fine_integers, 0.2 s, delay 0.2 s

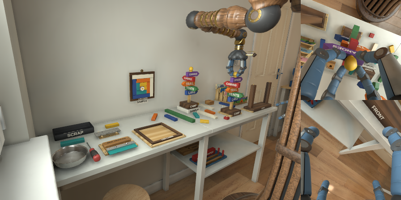R 324 -542 819, 63 9 -77, 12 -99 -1, 195, tips 0 -110 179, 109 0 179, 0 109 179, -109 0 179. L 526 -144 1144, 0 1 -100, -96 27 0, 41, tips 0 30 179, 30 0 179, 0 -30 179, -30 0 179. Base. Camera -489 990 1309, 89 -37 -26, -39 -92 1
32412,-54217,81904,-29026,-1752,-10398,19540,0,-10958,17893,10941,2,17898,0,10938,17899,-10938,2,17899,52644,-14360,114404,-18997,24992,93,4092,0,3028,17858,3036,20,17864,12,-3024,17891,-3029,9,17866,0,0,0

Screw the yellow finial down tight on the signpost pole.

32407,-54222,81872,-29028,-1757,-10416,19540,0,-10955,17894,10936,2,17900,-1,10935,17900,-10936,2,17900,52617,-14374,114385,-27093,15788,72,4087,0,3038,17858,3010,43,17870,30,-3049,17889,-3041,9,17868,-2,7,-1
